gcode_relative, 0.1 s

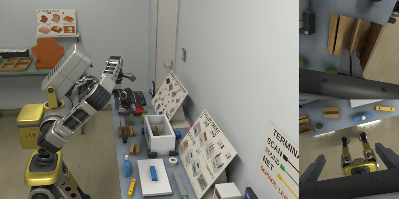R 341 11 371, 0 0 -100, 0 -100 0, 110. L 417 314 68, 0 0 -100, -100 -1 0, 2. Base. Camera 280 -1299 1019, 16 89 -44, 99 -16 3

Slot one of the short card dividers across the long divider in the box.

T2 G91 G1 X0.0 Y0.0 Z14.5 A0.0 B0.0 C0.5 S0.0
